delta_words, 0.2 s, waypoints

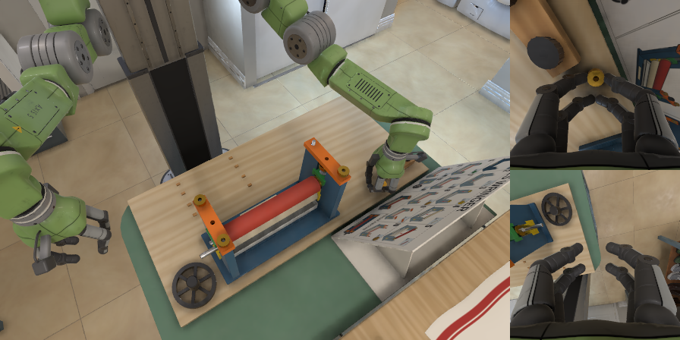R -323 537 196, 0 100 0, -94 0 -33, 33, tips 18 -25 147, 18 24 146, -18 24 147, -18 -24 146. L 329 771 457, 0 100 -1, 2 -1 -100, 19, tips 18 18 146, 18 -17 146, -18 -6 143, -18 8 143. Base. Camera 800, -2 83 55, 100 3 0

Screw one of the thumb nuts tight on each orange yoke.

R right 42 down 2 away 26 tipnear 3 ccw 6 tipright 1 close 1t500500500i500500500m500500500r500500500 L left 10 up 44 tipaway 0 close 15t500493498i500511496m500501499r500499499 B500499500
